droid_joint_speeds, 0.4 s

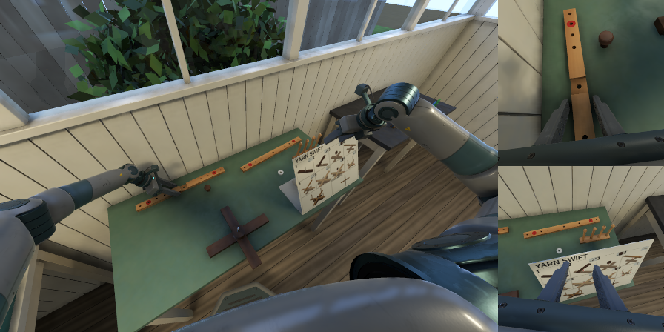R joints 15 70 -3 128 -119 90 41, 534 -478 360, 49 -5 -87, -9 -100 0, 50. L joints 64 31 -100 54 -62 42 -70, 719 214 18, 14 -48 -87, -96 -27 0, 50. Torso joints 885. Base. Head -16 50. Camera 130 -22 807, 62 -18 -76, -27 -96 0

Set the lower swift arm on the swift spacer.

[0.00, 0.00, 0.00, 0.00, 0.00, 0.00, 0.00, 0.61, 0.00, 0.00, 0.00, 0.00, 0.00, 0.01, 0.01, 0.80, 0.000, 0.000, 0.000, 0.000, 0.00, 0.00]
